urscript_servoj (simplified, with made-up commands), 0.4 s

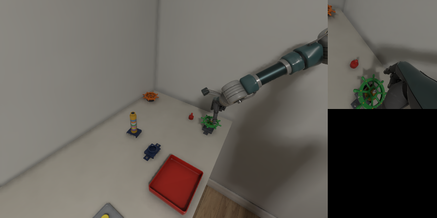R joints 48 112 -84 116 -131 68 -57, 241 -592 108, 1 0 -100, -12 -99 0, 71, tips 15 -12 123, 15 103 125, 6 44 74, -10 40 66, -22 39 60. Torso joints 703. Base. Camera 490 15 567, 1 -80 -60, -100 -6 7
servoj([0.8299, 1.9532, -1.4697, 2.0331, -2.2911, 1.1820, -0.9899])
rq_move(67)
set_thumb([0.015, -0.012, 0.123])
set_index([0.015, 0.103, 0.125])
set_middle([0.006, 0.044, 0.074])
set_ring([-0.010, 0.040, 0.066])
set_little([-0.022, 0.039, 0.060])
set_torso([0.703])
set_base([0.000, 0.000, 0.0000])

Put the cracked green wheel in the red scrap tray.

servoj([0.7966, 1.8811, -1.5289, 1.9877, -2.3574, 1.1390, -0.9053])
rq_move(84)
set_thumb([0.015, -0.007, 0.124])
set_index([0.015, 0.099, 0.126])
set_middle([0.006, 0.043, 0.075])
set_little([-0.021, 0.039, 0.060])
set_base([0.000, 0.000, 0.0001])
